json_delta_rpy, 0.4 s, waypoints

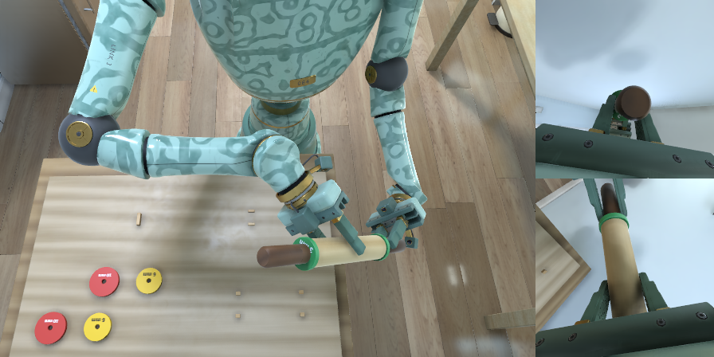R 532 -46 249, 77 43 -46, 8 65 75, 45. L 525 52 165, 55 -65 52, 7 66 75, 29. Base. Camera 650 -220 914, -39 11 -91, 26 97 0

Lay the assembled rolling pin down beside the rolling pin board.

{"right": {"position": {"x": -0.2, "y": 0.0, "z": -0.2}, "rotation": {"roll": -0.1, "pitch": -0.1, "yaw": 0.1}, "grip": 0.32}, "left": {"position": {"x": -0.6, "y": -0.3, "z": 0.7}, "rotation": {"roll": -0.1, "pitch": 0.0, "yaw": 0.0}, "grip": 0.55}, "base": {"forward": 0.1, "left": 0.0, "turn_left": 0.0}}
